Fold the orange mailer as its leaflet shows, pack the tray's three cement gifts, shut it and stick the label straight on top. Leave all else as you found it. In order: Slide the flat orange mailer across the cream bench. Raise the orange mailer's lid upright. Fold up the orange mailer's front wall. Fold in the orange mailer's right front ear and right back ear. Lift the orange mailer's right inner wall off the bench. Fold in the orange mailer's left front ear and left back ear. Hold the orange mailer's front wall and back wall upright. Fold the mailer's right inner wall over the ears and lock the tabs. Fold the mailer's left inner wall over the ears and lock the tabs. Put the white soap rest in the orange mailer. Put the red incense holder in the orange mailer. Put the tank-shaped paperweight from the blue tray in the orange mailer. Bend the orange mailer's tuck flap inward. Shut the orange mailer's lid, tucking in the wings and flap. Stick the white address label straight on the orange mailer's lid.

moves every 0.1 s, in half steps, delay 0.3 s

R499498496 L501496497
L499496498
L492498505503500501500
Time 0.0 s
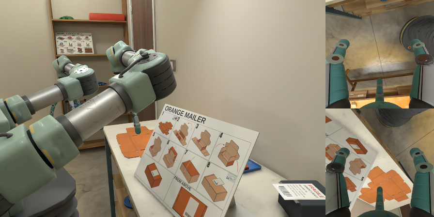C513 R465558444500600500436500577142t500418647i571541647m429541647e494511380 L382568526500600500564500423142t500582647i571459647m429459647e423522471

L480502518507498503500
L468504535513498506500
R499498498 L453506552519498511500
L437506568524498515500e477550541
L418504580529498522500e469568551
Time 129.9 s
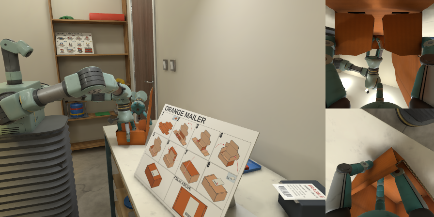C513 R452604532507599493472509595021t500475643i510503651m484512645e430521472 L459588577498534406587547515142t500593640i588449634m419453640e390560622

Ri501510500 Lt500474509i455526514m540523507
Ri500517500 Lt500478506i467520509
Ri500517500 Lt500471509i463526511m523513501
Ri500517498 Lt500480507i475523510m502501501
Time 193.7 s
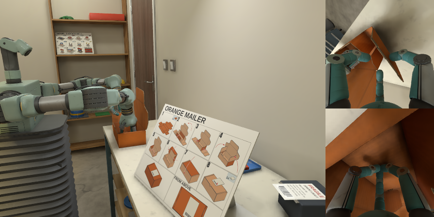C513 R454608545503598518426491566000t500494642i505505643m494503644e433539468 L435588593524586455478550584046t500532633i527484632m473485632e359547654

L531478406532494502500
L530488408528494503500
L529496416522496502500
L523502429514498502500
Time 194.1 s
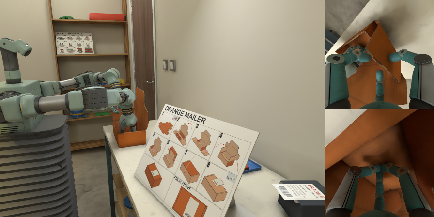C513 R454608545503598518426491566000t500494642i505505643m494503644e433539468 L439581579528591469477538590046t500531632i527484632m473485632e369537646

L517504446
L506500477500500498500
L497494508494500497500t500499500
L486488536487502496500
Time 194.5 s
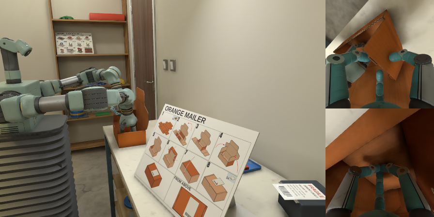C513 R454608545503598518426490566000t500494642i505505643m493503644e433539468 L444581566526595481475526593046t500532632i527484632m473485632e382530632

L480484557483504495500t500499501
L475480573479506492500t500499501
L472476580477506492500
L469472586475506492500
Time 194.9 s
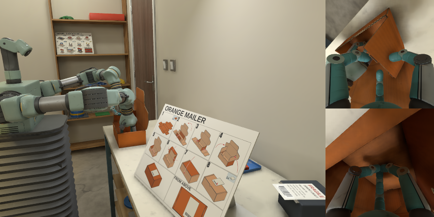C513 R454608545503598518426490566000t500494642i505505643m493503644e433539468 L443580567528593477475530592046t500531632i527484632m473485632e382531632

L468472590473506491500
L467476596473506491500
L464482599471506493500t500501500
L464496603471506493500
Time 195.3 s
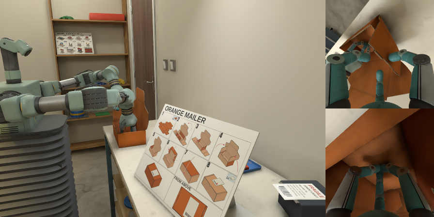C513 R454608545503598518426490566000t500494642i505505643m493503644e433539468 L439576580531588464480543588046t500531633i527484632m473485632e370536645

L466512602470506495500t500501499
L470520588474504496500
L478518569478504498500
L485510542
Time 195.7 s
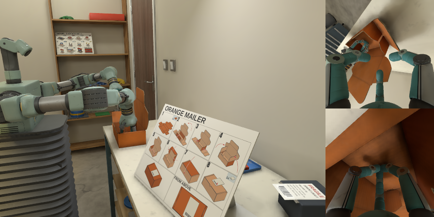C513 R454608545503598518426491566000t500494642i505505643m493503644e433539468 L433573596533579449486558580046t500531633i527484632m473485632e355542656

hold
hold
L500500500
hold
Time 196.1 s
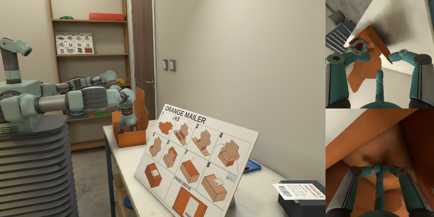C513 R454608545503598518426491566000t500494642i505505643m493503644e433539467 L429576607533572439488567573046t500532632i527484632m473485632e344548661

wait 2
Lt500500501i501500501
Lt500505506i506497506m495497506
Lt500520514i519489514m481489514
Lt500538514i529483514m470483514
Lt500540507i533481508m467481508
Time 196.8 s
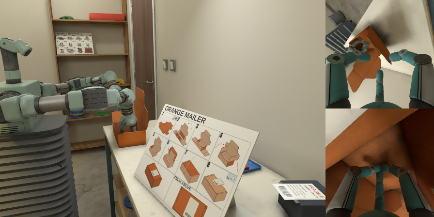C513 R454608545503598518426491566000t500494642i505505643m493503644e433539468 L429576608533572439488567573047t500532633i527484633m473485633e343549661

Lt500529501i523487502
Lt500515498i516491499m484491499
hold
Rt500503499i494495496m508495494 Lt500503499
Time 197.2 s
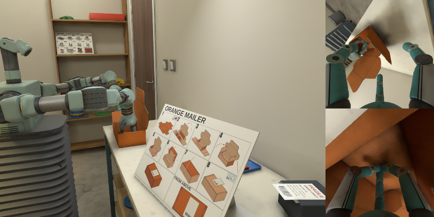C513 R454608545503598518426491566000t500494642i505505643m493503644e433539468 L429576608533572439488567573125t500572648i560465648m440466648e343549661

Rt500502499i495495496m507495494 Lt500501500
Rt500503499i494495496m508495494 Lt500494500i496502500m504502500
Rt500504499i492493495m511494494 L499502506498500502500t500487500i489506500m511506500
Rt500509497i487491492m516491490 L498506514493500503500
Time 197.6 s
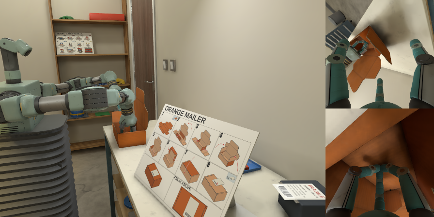C513 R454608545503598518426491566000t500494642i505505643m493503644e433539468 L429576608533572439488567573142t500582647i571459647m429459647e343549661

Rt500510496i485490490m518490488 L496514526489500504500t500491499i492505499m508505499
Rm517491488 L495518532487500506500t500494500i491505499m508505499
Rt500508497i488491492m515492490 L495518532489500504500t500495500i491505500m509505500
Rt500506498i489492494m513493492 L496518526489500504500t500495500i490506500m510505500
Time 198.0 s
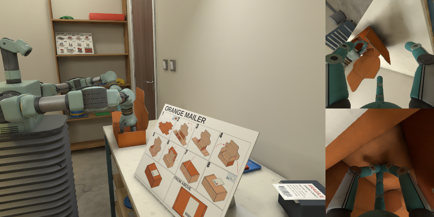C513 R454608545503598518426491566000t500494642i505504643m494503644e433539468 L429577609532571438487568572124t500570647i561465647m439465647e343549661

Rt500505498i491493494m512493492 L497518518491502503500t500494500i490506500m510506500
Rt500504499i492494495m511494493 L498520512491500503500t500493500i490506500m510506500
Rt500503499i493495496m509495494 L499522504492500501500t500492500i490506500m510506500
Rt500502500i494495497m509495495 L500524500492500501500t500492500i491505500m510506500
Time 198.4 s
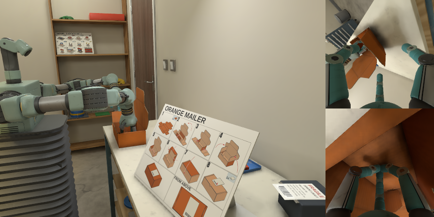C513 R454608545503598518426491566000t500494642i505504643m494503644e433539467 L428580614530568433486573567103t500563647i550471647m450471647e341551662

Ri495495497m508496495 L503522496494500499500t500491500i496502500m504502500
Ri495496497 L503522494494502499500t500491500i496502500m504502500
Rt500502500 L503520492t500490500
Rm508496496 L501522492496500499500t500497500i493504499m507504499
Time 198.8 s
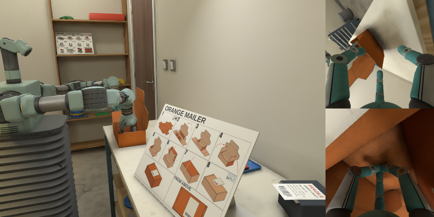C513 R454608545503598518426491566000t500494642i505504643m493503644e433539468 L428584615530565430485576563079t500553647i539478647m461478647e341554662

L501520492494500497500t500489498i482510495m518510495
Rm508496495 L501520492494500497500t500497499i497502499m503502499
L501520492494500497500t500499500i505497501m495497501
L503520492
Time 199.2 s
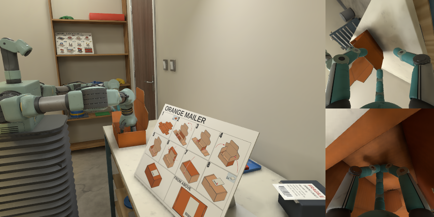C513 R454608545503598518426491566000t500494642i505504643m493504644e433539468 L429588614530563428486578562065t500544647i534480646m466481646e341556662

L501518492496500499500t500501501
Ri495495497m509495495 L501512492
Ri494495497 L502508486
L506506477498500500500
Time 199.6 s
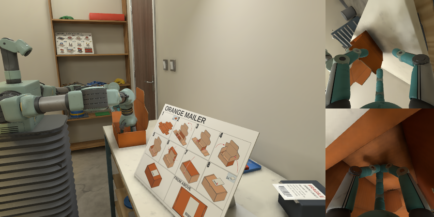C513 R454608545503598518426491566000t500494642i505504643m493504644e433539468 L429592613531560426487580559064t500541646i534480646m466480646e341559662

L508504465498500502500
L512500453e524500492
Ri495495497 L514486444502500502500
Rm508496495 L515474438504500501500
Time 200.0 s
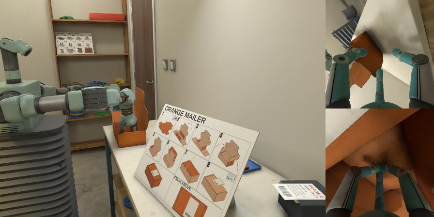C513 R454608545503598518426491566000t500494642i505504643m493504644e433539468 L430593610531559425488580558066t500541647i535479646m465480647e341561661

Ri495496497 L518468432508500499500
L521468428511500498500
L523472427512500500500
Ri495495497 L523478425512498500500
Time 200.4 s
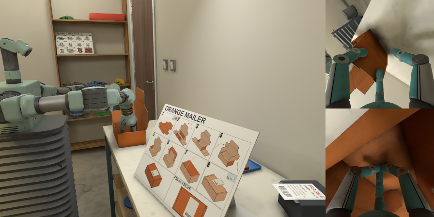C513 R454608545503598518426491566000t500494642i505504643m493504644e433539467 L432591601530560426487580559066t500541647i535479646m465480647e345560660

Rm509495495 L523486427512498502500
Ri494495497 L522494431512498502500
L519500438511500504500i501500500
L515504448510500504500
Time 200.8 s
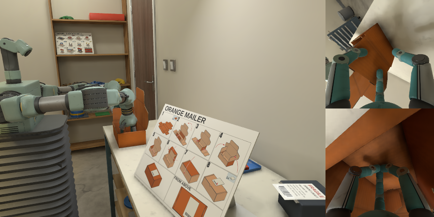C513 R454608545503598518426491566000t500494642i505504643m493504644e433539468 L436587590530565430486576564066t500541647i535480646m465480647e352557657

L514508456508500501500
Ri495495497 L511514461i501498501
Rm508496495 L510518463504498501500i501496501
Ri495496497 L510520467508498503500i502495502
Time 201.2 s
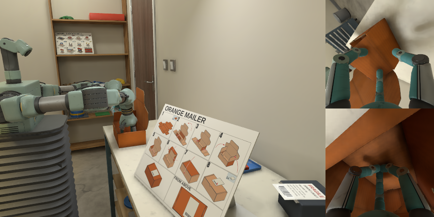C513 R454608545503598518426491566000t500494642i505504643m493504644e433539468 L439587580529569434485571569065t500541647i535482646m465480647e360554653

L507516473515498505500i502495502
L503510482521496506500
L502510488527496509500i502499501
Ri494495497m509495495 L504510490531496509500
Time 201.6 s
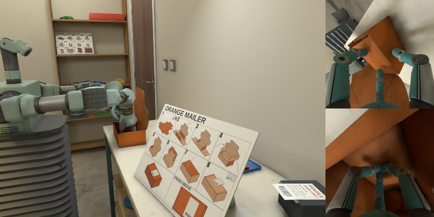C513 R454608545503598518426491566000t500494642i505504643m493504644e433539468 L441590575529572437484569571066t500541647i535479646m465480647e364554650

L505510493527498509500i502501500
L505508495523498506500i502502500
L505506497513498504500i501503499
L502502498
